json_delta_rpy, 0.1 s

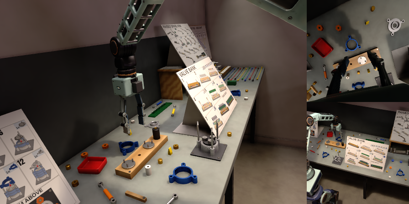R 616 -66 109, 3 -1 -100, -14 -99 0, 70. Base. Camera 181 474 411, 50 -80 -31, -86 -49 -12

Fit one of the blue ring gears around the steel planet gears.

{"arm": {"position": {"x": 11.0, "y": 3.7, "z": -14.6}, "rotation": {"roll": 0.0, "pitch": 0.5, "yaw": -0.6}}}
